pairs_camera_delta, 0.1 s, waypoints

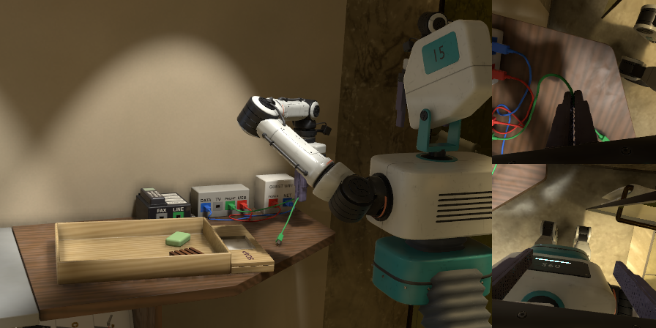R 473 -113 1890, -5 97 22, 94 -3 35, 128. L 160 97 2079, -5 98 21, 72 18 -67, 3. Base. Camera 642, 4 -97 -22

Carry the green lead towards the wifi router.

R: position x=+0 y=-1 z=+0 | L: position x=+14 y=+40 z=+25 rotation rx=+0.6 ry=-3.4 rz=-0.9 grip=+1 | base forward=+0 left=+0 turn_left=+0.0
